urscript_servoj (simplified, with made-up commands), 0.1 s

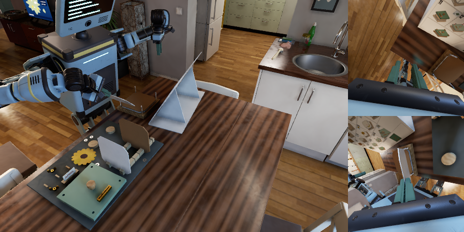R joints 128 60 -102 111 -39 67 37, 384 -165 207, -9 70 -71, 10 -71 -70, 1. L joints 118 72 -71 126 118 -115 -93, 290 334 217, 1 -1 -100, 44 -90 1, 29. Torso joints 507. Base. Camera 1154 -691 780, -46 63 -63, 81 59 0
right: servoj([2.2297, 1.0500, -1.7842, 1.9370, -0.6816, 1.1611, 0.6482])
right: rq_move(253)
left: servoj([2.0671, 1.2588, -1.2322, 2.1933, 2.0561, -2.0024, -1.6206])
left: rq_move(188)
set_torso([0.507])
set_base([0.000, 0.000, 0.0000])

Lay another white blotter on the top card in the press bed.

right: servoj([2.1522, 0.9838, -1.7746, 1.9893, -0.6331, 0.9677, 0.6365])
right: rq_move(255)
left: servoj([2.0663, 1.2597, -1.2326, 2.1922, 2.0549, -2.0020, -1.6228])
